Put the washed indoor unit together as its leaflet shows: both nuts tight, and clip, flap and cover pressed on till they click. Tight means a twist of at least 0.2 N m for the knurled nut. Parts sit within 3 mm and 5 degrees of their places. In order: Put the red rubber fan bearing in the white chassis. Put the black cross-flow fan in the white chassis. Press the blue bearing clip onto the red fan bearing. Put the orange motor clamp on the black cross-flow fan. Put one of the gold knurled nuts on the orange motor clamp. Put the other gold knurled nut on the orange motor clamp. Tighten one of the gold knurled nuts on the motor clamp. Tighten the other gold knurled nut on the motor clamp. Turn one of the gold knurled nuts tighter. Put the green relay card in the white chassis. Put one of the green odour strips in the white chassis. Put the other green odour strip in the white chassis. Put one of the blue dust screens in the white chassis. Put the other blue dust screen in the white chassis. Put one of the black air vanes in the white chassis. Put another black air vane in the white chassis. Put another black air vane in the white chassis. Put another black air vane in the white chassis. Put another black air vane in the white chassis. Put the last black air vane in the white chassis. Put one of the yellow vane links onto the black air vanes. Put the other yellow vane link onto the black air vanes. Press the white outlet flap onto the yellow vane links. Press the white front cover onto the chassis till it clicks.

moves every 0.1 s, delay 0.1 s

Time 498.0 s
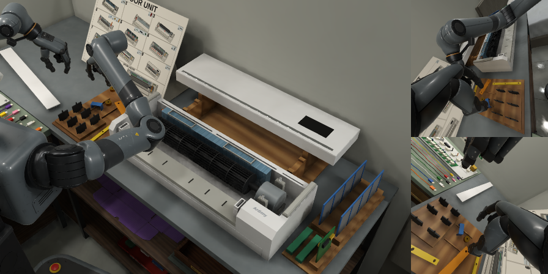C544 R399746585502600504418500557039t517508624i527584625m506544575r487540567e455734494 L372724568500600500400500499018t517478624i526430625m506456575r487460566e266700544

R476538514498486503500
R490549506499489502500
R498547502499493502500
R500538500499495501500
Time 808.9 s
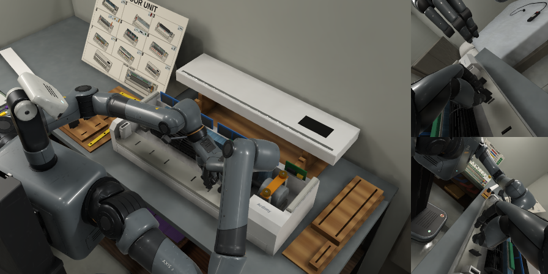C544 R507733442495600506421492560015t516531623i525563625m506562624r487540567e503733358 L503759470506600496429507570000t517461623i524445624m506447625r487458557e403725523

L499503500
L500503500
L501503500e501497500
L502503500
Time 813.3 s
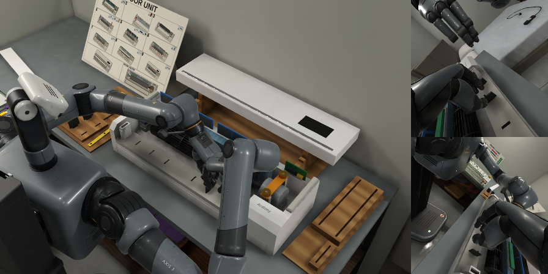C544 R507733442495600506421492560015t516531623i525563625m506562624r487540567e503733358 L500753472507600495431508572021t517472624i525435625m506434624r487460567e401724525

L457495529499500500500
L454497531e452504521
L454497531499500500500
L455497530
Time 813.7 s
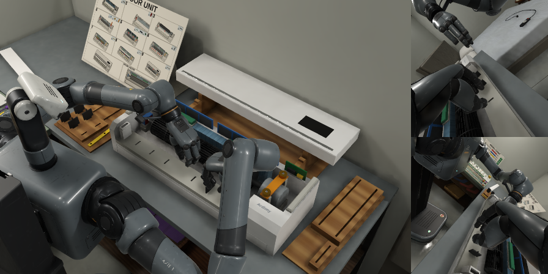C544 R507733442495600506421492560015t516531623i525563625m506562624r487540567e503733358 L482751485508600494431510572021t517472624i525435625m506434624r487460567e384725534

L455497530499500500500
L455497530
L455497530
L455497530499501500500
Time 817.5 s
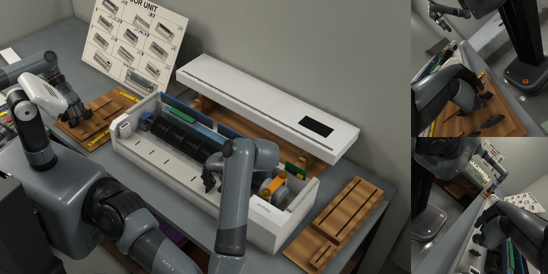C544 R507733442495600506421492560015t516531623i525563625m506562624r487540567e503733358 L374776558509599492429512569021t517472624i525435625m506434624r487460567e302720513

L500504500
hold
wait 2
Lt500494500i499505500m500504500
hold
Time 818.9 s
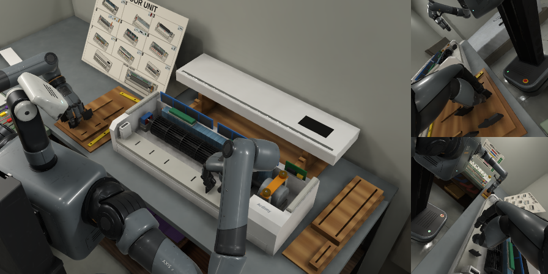C544 R507733442495600506421492560015t516531623i525563625m506562624r487540567e503733358 L374777558509599492429512569001t517463624i524445626m506445625r487460567e302721513

Lt503476491i499510495m500507495r500500497
Lt504470487i499513494m500510494
L499494500i499514494r500500497
L499483500t504472488i499514494r500500497
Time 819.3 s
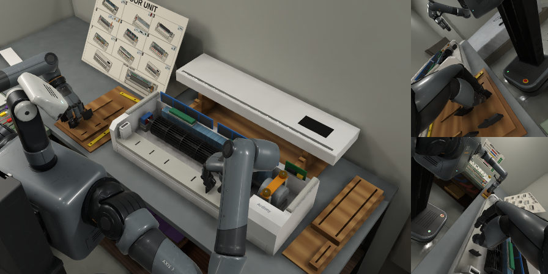C544 R507733442495600506421492560015t516531623i525563625m506562624r487540567e503733358 L374777558509599492429512569000t516462624i524447625m506447623r487460564e302721513

L500468500t504473488r500500497
L500456499i499513494m500509495r500500497e499478500
L501450499
L502448498500500501500i499515493r500499497
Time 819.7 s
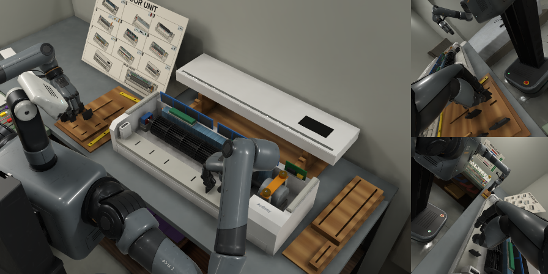C544 R507733442495600506421492560015t516531623i525563625m506562624r487540567e503733358 L374764558509599492429512569000t516461624i524447626m506446624r487460561e301714513

L508450494
L518455488500500500500
L529467481r500499498
L538483474500499500500e507500508
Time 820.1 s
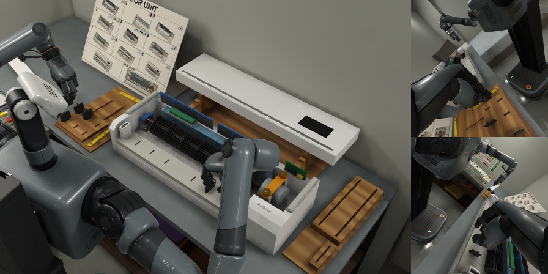C544 R507733442495600506421492560015t516531623i525563625m506562624r487540567e503733358 L378743555508599493429511569000t516461623i524446625m506446624r487459558e302708513

L543496472e508503509
L545502471500500500500
L546504470501500500500
L546505471
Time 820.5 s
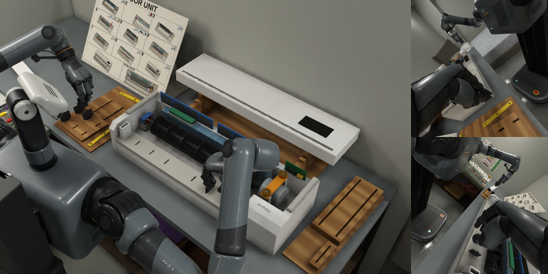C544 R507733442495600506421493560015t516531623i525563625m506562624r487540567e503733358 L396739543507600493428509569000t516461623i524446625m506446624r487458556e306710518

L545506471500499499500
L545506470
L545506470
L545506471501499500500e533509519
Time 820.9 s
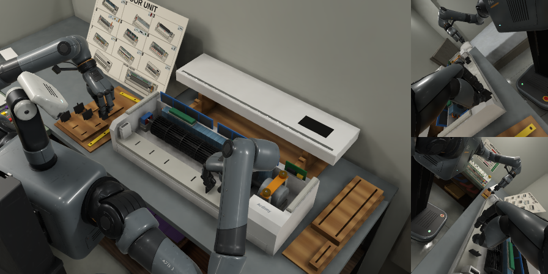C544 R507733442495600506421493560015t516531623i525563625m506562624r487540567e503733358 L416741530506600494428509569000t516461623i524446625m506446624r487458556e316717526

L546506471e535508518
L546505471e540507517
L546505470
L545506470
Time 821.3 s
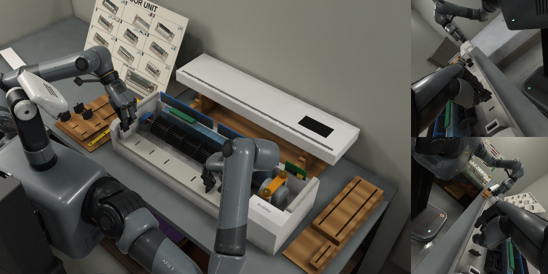C544 R507733442495600506421493560015t516531623i525563625m506562624r487540567e503733358 L435743517505600495427507568000t516461623i524446625m506446624r487458556e332721535

L545505471
L545506471501499500500t505474489r500499500
L546506471
L546506470
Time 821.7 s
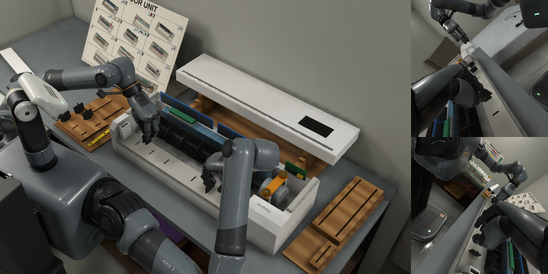C544 R507733442495600506421493560015t516531623i525563625m506562624r487540567e503733358 L455745504505600495427507568000t516461623i524446625m506446624r486458556e353723539

L546505470
L546505470e547496493
L545506471501499499500
L545508471
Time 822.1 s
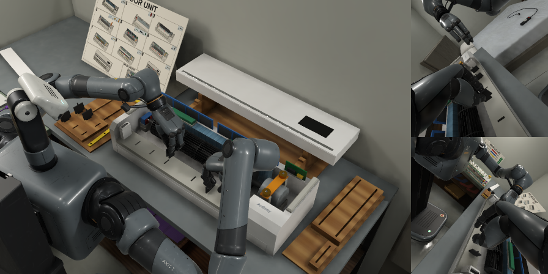C544 R507733442495600506421493560015t516531623i525563625m506562624r487540567e503733358 L475747491504600495427506568000t516461624i524446625m506446624r486457556e375723537

L536514477
L520525488
L507525496500500499500
L501515500
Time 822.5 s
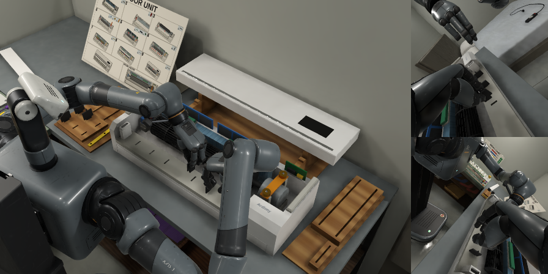C544 R507733442495600506421492560015t516531623i525563625m506562624r487540567e503733358 L490753481504600496426506567000t516460624i524446625m506446624r486457556e389723532

hold
hold
hold
hold
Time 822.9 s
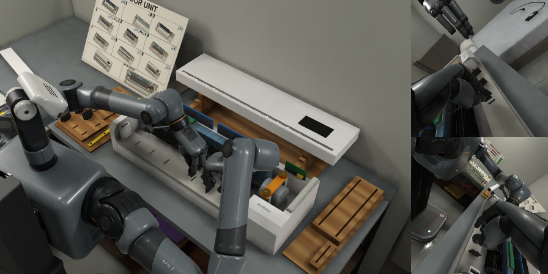C544 R507733442495600506421492560015t516531623i525563625m506562624r487540567e503733358 L490757481505600496426506567000t516460624i524446625m506446624r486457556e389725532

L499500501
hold
hold
hold
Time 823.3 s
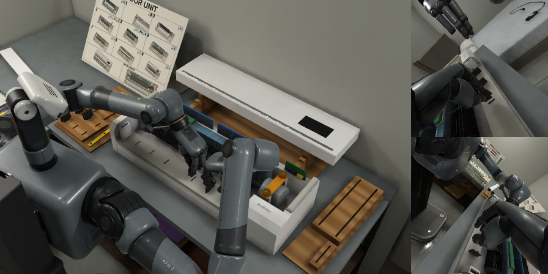C544 R507733442495600506421492560015t516531623i525563625m506562624r487540567e503733358 L490757481505600496426506567000t516460624i524446625m506446624r486457556e389725532

L498505501501498500500
L496510501502496499500
L497508500502497499500
L500504500
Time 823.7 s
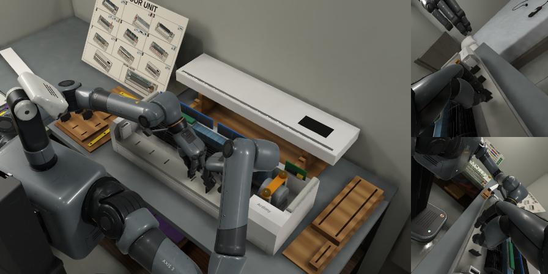C544 R507733442495600506421492560015t516531623i525563625m506562624r487540567e503733358 L489760481506600498424505565000t516460624i524446625m506446624r486457556e388726532

L502503500
L502503500
L502503500
L501503500
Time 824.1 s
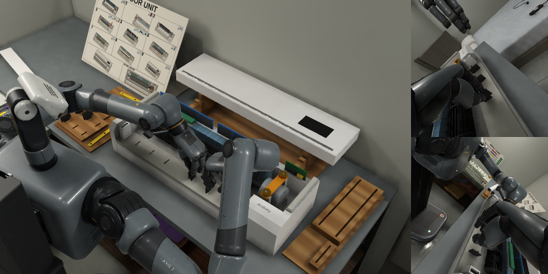C544 R507733442495600506421492560015t516531623i525563625m506562624r487540567e503733358 L490761481506600499424505565000t516460624i524446625m506446624r486457556e388727532

L500503499
L499503500
L499507500
L499511500
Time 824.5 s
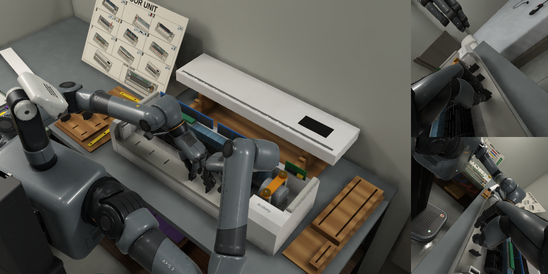C544 R507733442495600506421492560015t516531623i525563625m506562624r487540567e503733358 L490763481506600499424505565000t516460624i524446625m506446624r486457556e388727532

L500508500
Lt506475489i499517493
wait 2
Lt503487496i499509497m500505498
Lt499500500i500500499m500501500
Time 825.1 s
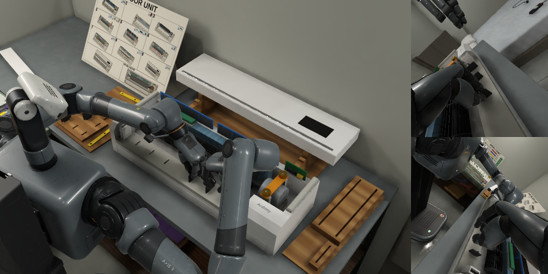C544 R507733442495600506421492560015t516531623i525563625m506562624r487540567e503733358 L490765481506600499424505565000t517461624i524446626m506446624r486457556e387729532

Lt500501500i500499500m500499500
Lt500501500i500498500m500498500
Lt500501500i500498500m500498500
Lt500502500i500497500m500497500
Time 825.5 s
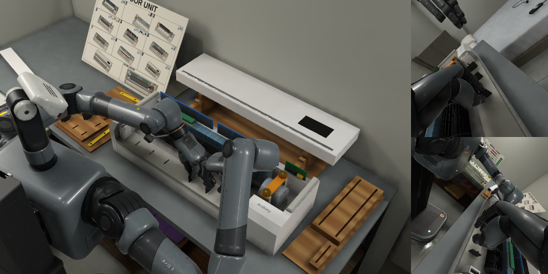C544 R507733442495600506421492560015t516531623i525563625m506562624r487540567e503733358 L490765481506600499424505565002t516463624i524444626m506444624r486457556e387729532

Lt500508499i501491499m500491500r500502504
Lt500508499i501491499m500491500r500503506
Lm500494500r500502507
Lt500503500i500498500r500501506
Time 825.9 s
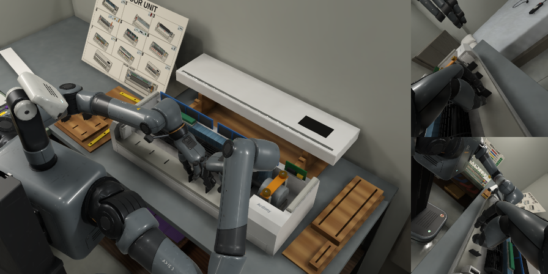C544 R507733442495600506421492560015t516531623i525563625m506562624r487540567e503733358 L490766481506600499424505565015t516469623i525437625m506437624r487459560e387729532

Lr500500504
Lr500500503
hold
hold
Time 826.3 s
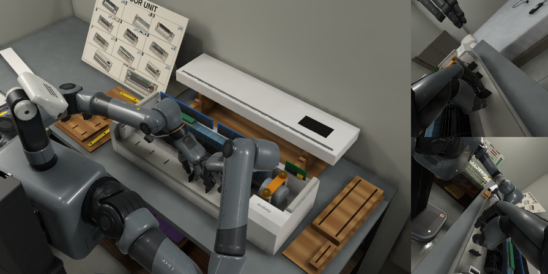C544 R507733442495600506421492560015t516531623i525563625m506562624r487540567e503733358 L490766481506600499424505565020t516472623i525435625m506435624r487460566e387729532

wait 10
L500494500
L500483500
L499470500
L498459500e503479503
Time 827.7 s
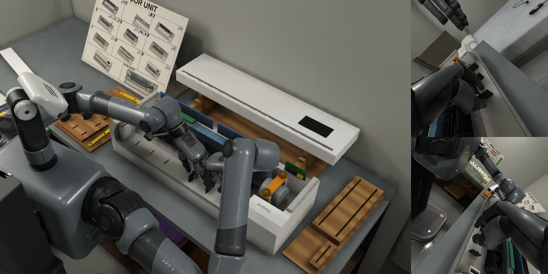C544 R507733442495600506421492560015t516531623i525563625m506562624r487540567e503733358 L490762481506600499424505565020t516472623i525435625m506435624r487460567e388728532

L490461507499501500500e494482506
L475473520499501499500e476490511
L464487531499501499500
L459497535
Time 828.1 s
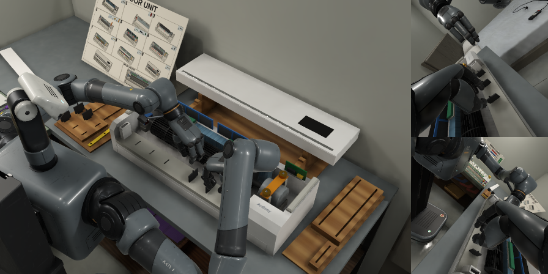C544 R507733442495600506421492560015t516531623i525563625m506562624r487540567e503733358 L485747485507600498425506565020t516472623i525435625m506435624r487460567e383721535

L457503536499501500500
L457504535499501500500
L458504535499501500500
L458504536499501500500
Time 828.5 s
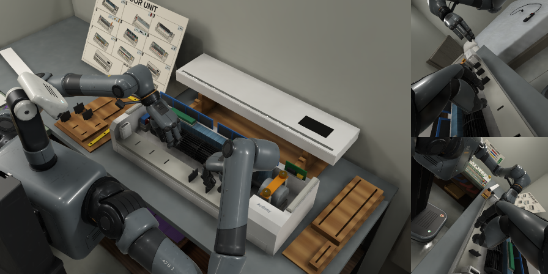C544 R507733442495600506421492560015t516531623i525563625m506562624r487540567e503733358 L467747501509600497425508566020t516472623i525435625m506435624r487460567e362724539

L458504536498502500500
L457504536e456498493
L457504536499501500500e459494491
L457503536499501500500
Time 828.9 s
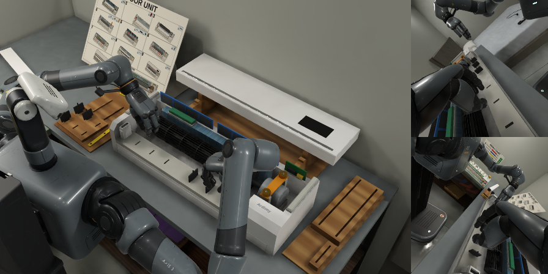C544 R507733442495600506421492560015t516531623i525563625m506562624r487540567e503733358 L448748516510599495427510567020t516472623i525435625m506435624r487460567e342725537

L457504536499501500500
L458504536499501500500
L458504536499501500500
L458504536499501500500
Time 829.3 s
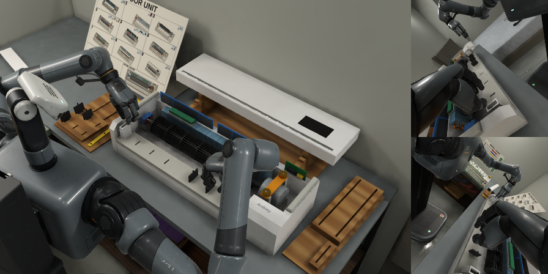C544 R507733442495600506421492560015t516531623i525563625m506562624r487540567e503733358 L430749532511599494428512568020t516472623i525435625m506435624r487460567e326723531

L457504536499501500500e479493488
L457504536499501500500e483490490
L457504537499501500500
L458504537499501500500
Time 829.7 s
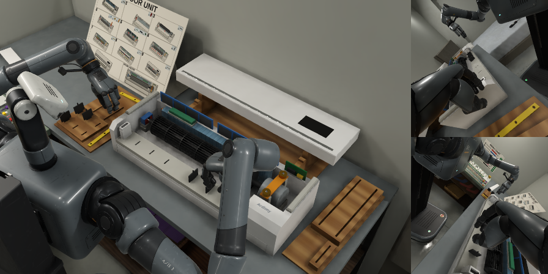C544 R507733442495600506421492560015t516531623i525563625m506562624r487540567e503733358 L411751547512599492429514569020t516472623i525435625m506435624r487460567e316720526

L458504536499501500500
L457504536499501500500
L462513531499501500500
L472528524499501500500
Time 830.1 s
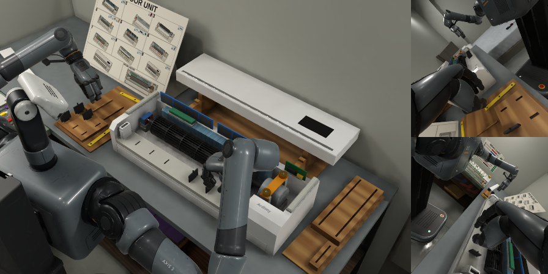C544 R507733442495600506421492560015t516531623i525563625m506562624r487540567e503733358 L393752563513599491430516570020t516472623i525435625m506435624r487460567e313719524

L483538515e502511500
L493538507e502510500
L499528502500500500500e501509499
L500514500
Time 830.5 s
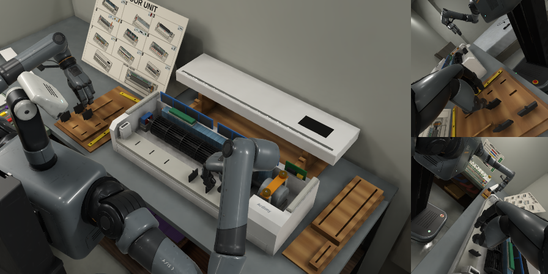C544 R507733442495600506421492560015t516531623i525563625m506562624r487540567e503733358 L385766570514598489431517570020t516472623i525435625m506435624r487460567e314724524

L500504499
hold
hold
hold
